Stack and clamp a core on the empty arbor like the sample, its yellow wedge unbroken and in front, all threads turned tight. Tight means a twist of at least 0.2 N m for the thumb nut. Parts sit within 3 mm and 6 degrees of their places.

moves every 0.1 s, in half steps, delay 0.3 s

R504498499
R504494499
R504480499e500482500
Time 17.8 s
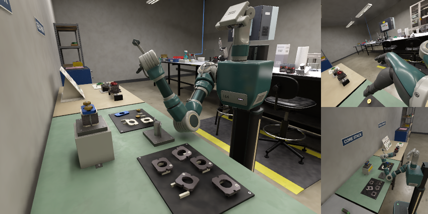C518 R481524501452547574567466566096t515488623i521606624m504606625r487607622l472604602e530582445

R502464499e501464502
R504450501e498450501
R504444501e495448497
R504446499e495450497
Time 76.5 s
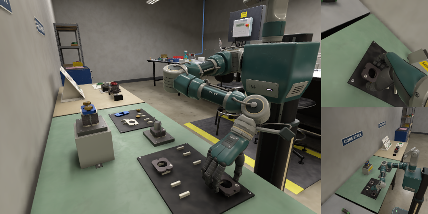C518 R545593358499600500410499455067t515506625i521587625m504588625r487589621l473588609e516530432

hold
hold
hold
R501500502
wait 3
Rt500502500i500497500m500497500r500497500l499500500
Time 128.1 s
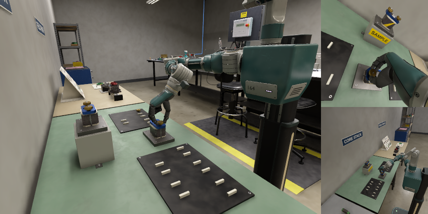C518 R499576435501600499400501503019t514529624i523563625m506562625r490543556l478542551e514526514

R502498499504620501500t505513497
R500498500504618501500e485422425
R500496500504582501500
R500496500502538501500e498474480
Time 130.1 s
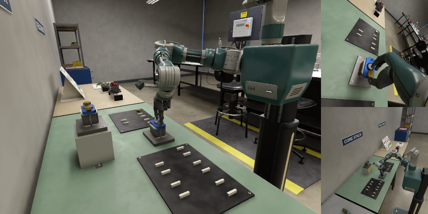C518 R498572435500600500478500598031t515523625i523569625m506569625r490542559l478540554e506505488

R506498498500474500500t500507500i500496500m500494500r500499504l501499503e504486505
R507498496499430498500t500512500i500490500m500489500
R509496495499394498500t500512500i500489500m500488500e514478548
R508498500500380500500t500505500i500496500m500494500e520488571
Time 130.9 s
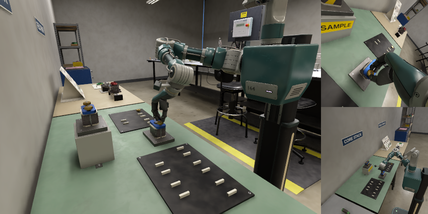C518 R500572435500600500417500557010t515534625i523560625m507558625r490540566l479539560e510501501

R504498501498384501500t500508497i499497499m499496498r500500498l500501498
R502498499498394501500t500501500i500501500m499500500r500500501l501500500
R498500501498404499500t500496501i500500501m500502501r500500501
R498498501496414499500i501501501
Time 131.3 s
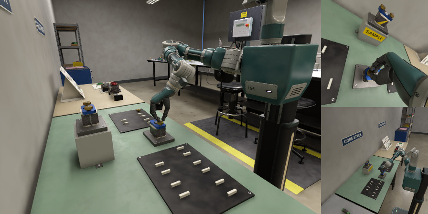C518 R500572435501600501403501475004t515538624i524558625m507556625r490540565l478539559e522505524

R498498501496420499500t500496501
R500498500496424499500
R499498498498426499500
R499498498498424501500
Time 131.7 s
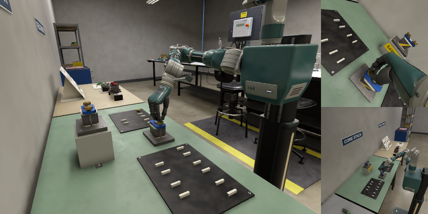C518 R500572435500600501439501421006t515537624i524558626m506557625r490540566l479539559e530510535

R499498498498422501500e481522483
R500500500500414500500e470536473
R501502502499402498500
R501500498499390498500
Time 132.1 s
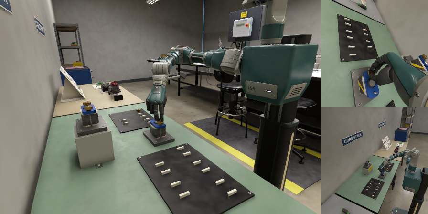C518 R499572435500600500489500401006t515536624i524557625m506557625r490540566l479539559e528512534

R501498496498382501500
R501498496498380501500
R501498498500378500500
R503498497502378499500e451488401
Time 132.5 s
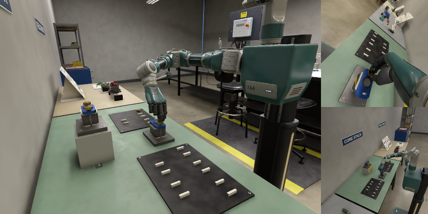C518 R499572436500600500556500417006t515536624i524557625m506557625r490540566l479539559e519516522

R503498497502378501500
R502500499502394501500e471484421
R502506499502428501500
R501510502502464501500
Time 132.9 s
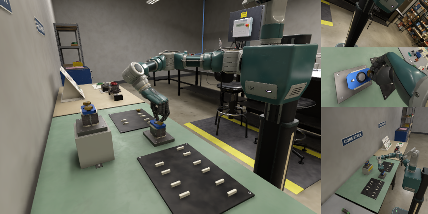C518 R499572435501600499599499488006t515536624i524557625m506557625r490540566l479539559e509515503

R501512502
R501512502502522501500
R499512502502570501500
R499512502501608502500i500502501
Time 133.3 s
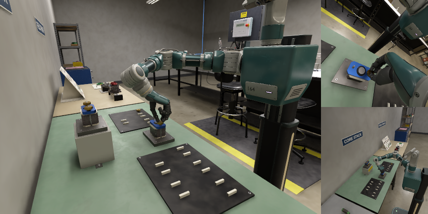C518 R499573435501600499595499532006t515536624i524556625m506557625r490540566l479539559e507515496

R499512504501624504500
R501512504502626501500i500503501m500500501e549506600
R501514504502626501500e557500600
R501514504502624501500i501504502e565498598
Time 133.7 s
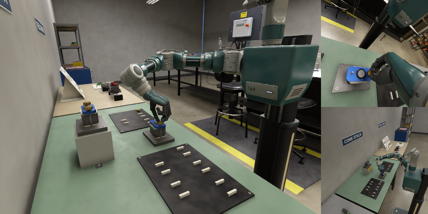C518 R499573435501600499598499481006t515536624i524556625m506557625r490540566l479539559e511517509

R503514503502618501500e564502586
R504514505502610501500i501504502e560502572
R505514503500598500500i501505502e551500556
R505514503500590500500m500500501
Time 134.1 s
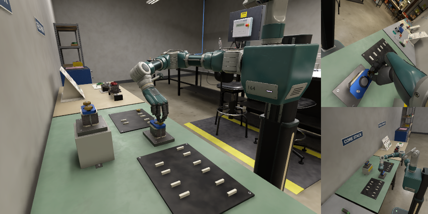C518 R499573435500600500549500413006t515536624i523555625m506557625r490540566l479539559e522516527

R505514503502584499500i501506501
R507514502502582499500
R506514500502582499500
R508514500501582498500
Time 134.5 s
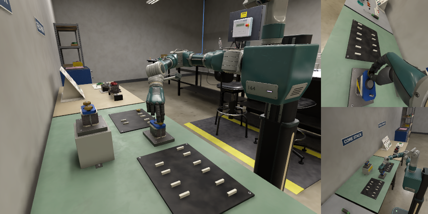C518 R499573435500600499484499401006t515536624i523556625m506558625r490540566l479539559e530516535

R508514500503588497500i501505502e475492476
R508514500503592497500e459488459
R508514498502600499500m500499501e443486437
R508516498502612499500e428494408
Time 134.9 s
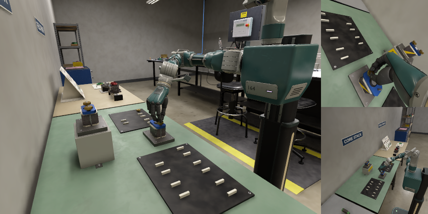C518 R499573435500600499434499425007t515536624i523557625m506558625r490540566l479539559e528516534

R505516496501622498500e422494387
R505514496501626498500e428500379
R505516496503624497500m500499500e442488375
R505516496504624499500e458456379
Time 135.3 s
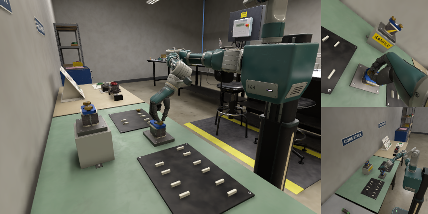C518 R499573435499600499401499489007t515536624i523557626m506558626r490540566l479539559e516513517

R505514496502624499500e476424386
R504514499502626499500i502506501e491418403
R504514499500604500500e501438429
R502514499500558500500e502470464
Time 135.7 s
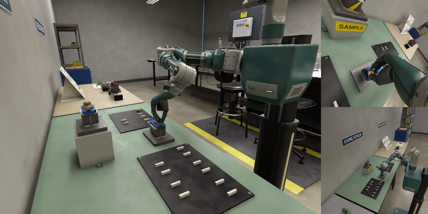C518 R499573435500600500428500569006t515536624i523557625m506557625r490540566l479539559e507504493

hold
R504512501499504498500
Ri501505502
Rm500501501
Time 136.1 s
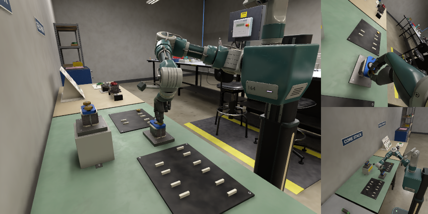C518 R499573434500600501476499597006t515536624i524558625m506557625r490540566l479539559e508495483

hold
R504508501498498501500i500504502
R504502501498494501500m500501501
R504498501498470501500
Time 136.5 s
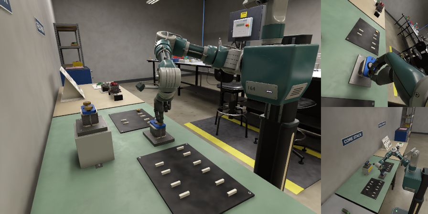C518 R499573434500600501477499597006t515536624i524558625m506557625r490540566l479539559e508495483

R504496501498428499500m500501500
R503496503498396499500m500500499e516484556
R503496503498384501500i500501500
R504496501498380501500i500497499
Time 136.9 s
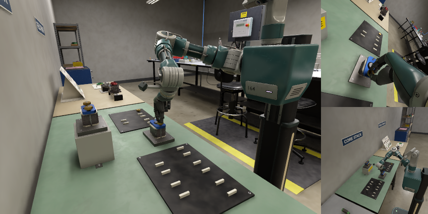C518 R499573434501600500454500589008t515536624i524560627m506557626r490540566l479539559e508494486

R506498500498380501500i500496499e534532621
R504500501498380501500i500497499
R502500501498384501500
R502498501498388501500e569542618
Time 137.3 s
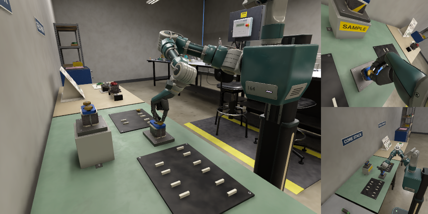C518 R499572435501600500403501526007t515536624i524559626m506557625r490540566l479539559e513495505

R502498501498398501500
R502498499498406501500
R501500498496414499500
R499498498496422499500
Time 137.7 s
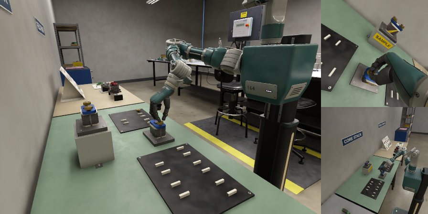C518 R500572436500600501413501450007t515536624i524557626m506557625r490540566l479539559e525503528

R498498501498426499500e516526518
R498498499498426499500e505532511
R500500500498424499500
R500500500498422501500e484524486
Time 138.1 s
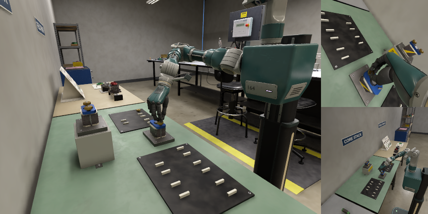C518 R499572435500600501455501411007t515536624i524558626m506557625r490540566l479539559e530508535

R501498498498416501500e473532477
R501500498500404500500
R501500498500392500500
R501498498498384501500
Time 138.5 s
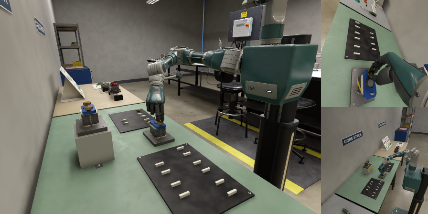C518 R499572436500600501508501400007t515536624i524558626m506557625r490540566l479539559e527513532

R501498498499380498500
R501498498499378498500e441498402
R501500496500378500500
R501498498501380502500e458482404
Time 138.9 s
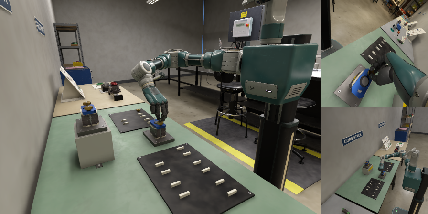C518 R499572436500600500577500436007t515536624i524558626m506557625r490540566l479539559e516516518

R504500499502390501500
R502504499502422501500
R502512501502458501500
R501512502
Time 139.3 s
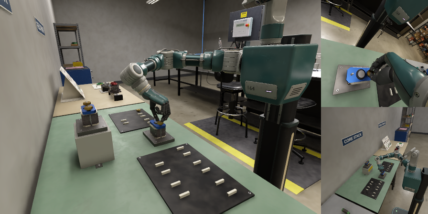C518 R499572435501600499599499513007t515536624i524558626m506557625r490540566l479539559e508514500

R501512502502514501500
R499512502503560503500e513502538
R499514502503602503500t500501500e524512570
R499514504503622503500e537518594
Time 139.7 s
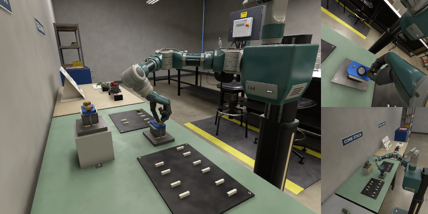C518 R499573435501600499596499528006t515536625i524556625m506557625r490540566l479539559e507514496

R499514504501626502500i500502501e547512601
R501514504501626502500i500503501e555506601
R501514504502624501500e563500597
R501514504502618501500m500500501
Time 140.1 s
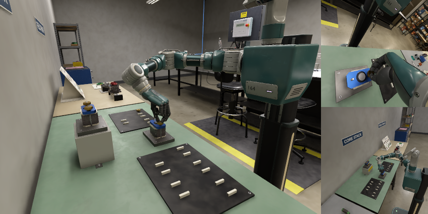C518 R499573435501600500589499454006t515536625i524556625m506558625r490540566l479539559e513516513

R503514503502612501500i500503501
R503514503502600501500i501503501
R505514503502590501500i501503501
R505514503502586499500
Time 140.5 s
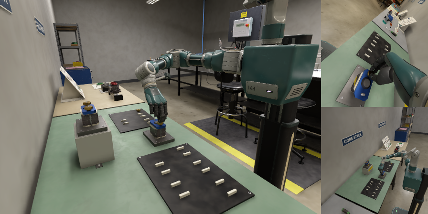C518 R499573435500600500526500404006t515536625i523556625m506557625r490540566l479539559e524516530

R507514502500584500500i501504501
R507514502502582499500
R507514502502580499500
R508514500504586499500
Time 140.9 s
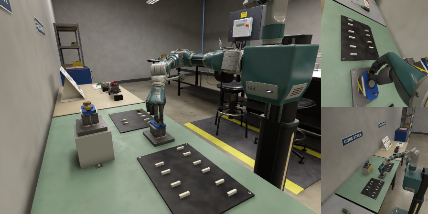C518 R499573435500600500466500406006t515536625i524557625m506558625r490540566l479539559e530516536

R508514500502592499500
R508514500501598498500i501503502e449494444
R508514498501610498500e431492416
R506514498503620497500e421490389
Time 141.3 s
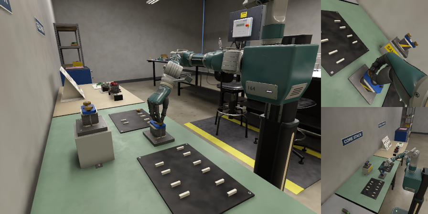C518 R499573435499600500419499441006t515536625i524558625m506558625r490540566l479539559e527516532

R505516496504624499500i500503501e425502374
R505516496504624499500e438486374
R506516498504624499500e455454376
R506516498504624499500e472422385
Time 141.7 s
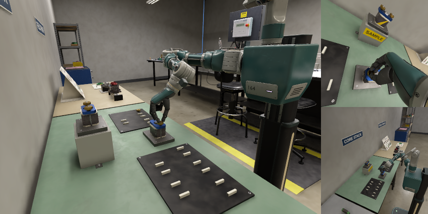C518 R499573435500600499402500518006t515536625i524556626m506557626r490540566l479539559e513514512

R504514501502626499500i501504501e490416397
R504514501502612499500m500499500e499432423
R504514501500568500500e503462458
R504514501499526498500
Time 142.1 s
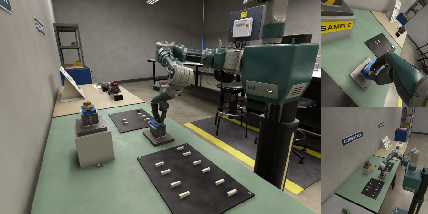C518 R499573434500600500450500586006t515536625i524558626m506558626r490540566l479539559e507501489

hold
hold
Rm500501500
R506510500498498501500i500503501
